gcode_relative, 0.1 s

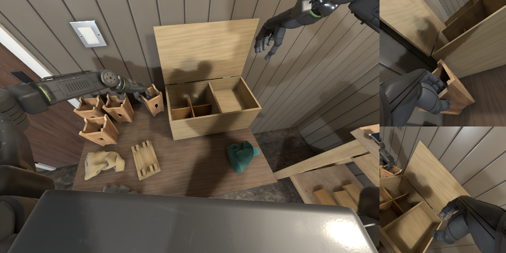R 543 -205 402, 0 0 -100, 92 40 0, 30, tips 13 18 104, 17 61 105, 4 61 105, -11 61 102, -23 63 92. L 591 267 123, 4 -4 -100, -68 73 -5, 11, tips 13 -26 104, 20 -50 105, 5 -49 105, -8 -34 56, -17 -33 50. Base. Head 3 57. Camera 124 4 612, 54 3 -84, 5 -100 0

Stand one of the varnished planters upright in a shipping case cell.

T1 G91 G1 X0.0 Y0.0 Z0.0 A0.0 B0.0 C0.0 S30.2
T2 G91 G1 X0.0 Y0.0 Z0.0 A0.0 B0.0 C0.0 S6.8
T2 M100 (index) 0.0 1.2 0.0
T2 M100 (middle) -1.0 0.2 0.2
